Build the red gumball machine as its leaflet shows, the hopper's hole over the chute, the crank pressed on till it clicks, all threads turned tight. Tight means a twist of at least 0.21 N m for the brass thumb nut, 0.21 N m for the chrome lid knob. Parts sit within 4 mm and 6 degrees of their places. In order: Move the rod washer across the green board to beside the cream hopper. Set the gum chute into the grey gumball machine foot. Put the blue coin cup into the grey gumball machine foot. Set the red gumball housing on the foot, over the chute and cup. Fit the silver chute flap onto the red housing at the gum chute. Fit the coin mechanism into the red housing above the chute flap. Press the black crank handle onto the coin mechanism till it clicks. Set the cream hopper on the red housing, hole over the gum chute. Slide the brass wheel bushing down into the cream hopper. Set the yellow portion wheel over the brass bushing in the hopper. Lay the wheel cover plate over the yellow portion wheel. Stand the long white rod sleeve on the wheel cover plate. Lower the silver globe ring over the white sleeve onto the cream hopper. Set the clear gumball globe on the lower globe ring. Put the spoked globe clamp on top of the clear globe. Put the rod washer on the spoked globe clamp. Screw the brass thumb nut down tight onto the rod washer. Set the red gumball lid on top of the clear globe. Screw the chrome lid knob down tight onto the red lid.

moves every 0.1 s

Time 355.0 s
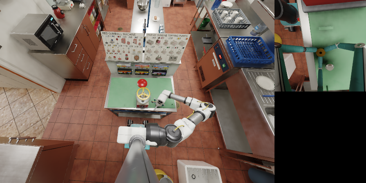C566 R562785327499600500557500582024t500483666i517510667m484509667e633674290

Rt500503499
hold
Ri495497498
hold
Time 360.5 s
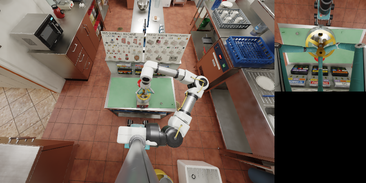C566 R517696337500600500413500549024t500483667i517510667m485510667e604636326

R499516498t500502500i493498497m507498497
R499526499
R499527499
R499521499
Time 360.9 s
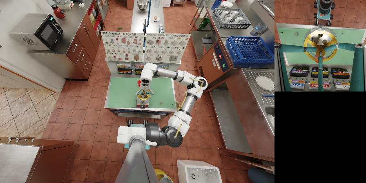C566 R518702337500600500413500549024t500482668i517510667m485510668e604639326

R499512498
hold
hold
Rt500502498
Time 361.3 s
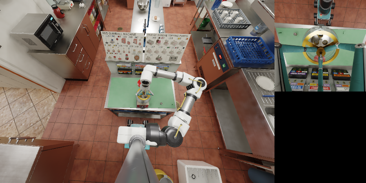C566 R518706337500600500413500550024t500483667i517511667m484510668e605641326

Rt500503498i493497497m508497496
Ri492496497
R499499498500513500500t500502499i496498498m505498498
R499499498500536500500t500500501i499500500m500500501e504495497
R499499497500558500500i499500500
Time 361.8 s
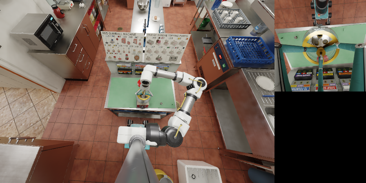C566 R518706337500600500425500567026t500482668i517511667m484511668e605641326

R499499497500571500500i499500500m500499500
R498499498501576500500t500501499
R498499499501577500500e503492497
R498499499501578500500
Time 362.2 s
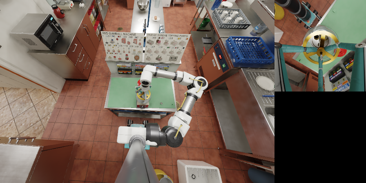C566 R518706337501600500499500600026t500482667i518511668m484511668e605638326

R498499499500578500500i497500499m502499499
R498499499500578500500m502499499e503491497
R498499500500578500500i496500499
R498499500501578500500i495501499m502498499
